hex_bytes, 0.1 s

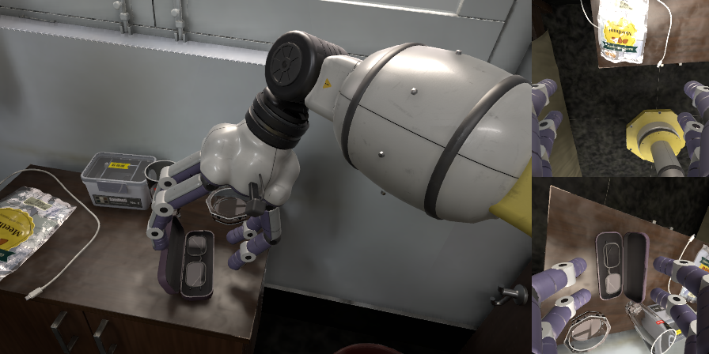R -77 495 447, -43 90 -4, -90 -43 -9, 108, tips 29 -67 235, 29 66 235, -29 66 235, -29 -66 235. L -500 298 378, 0 100 0, 97 0 -24, 202, tips 29 117 235, 29 -117 235, -29 -117 235, -29 117 235. Camera 575, 4 62 78, 100 -7 0

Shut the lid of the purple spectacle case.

80383B8288187FA7FD757800800800800800800800800800800800800800800800800800800000800800800800800800800800800800800800
